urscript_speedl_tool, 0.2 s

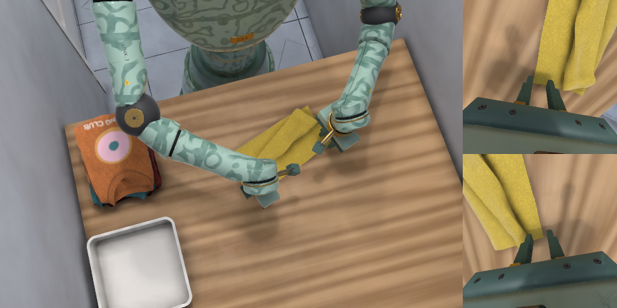R 55 1258 232, 3 100 5, 53 3 -85, 29. L 239 1260 367, -7 100 0, -56 -4 83, 27. Base. Camera 1302, -1 97 25, 100 1 0

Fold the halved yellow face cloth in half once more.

speedl(in_tool([-0.002, -0.007, 0.028, 0.00, 0.00, 0.00]), a=5) # right
rq_move(189) # right
speedl(in_tool([0.000, -0.004, 0.028, 0.00, 0.00, 0.00]), a=5) # left
rq_move(191) # left
set_base([0.000, 0.000, 0.00])
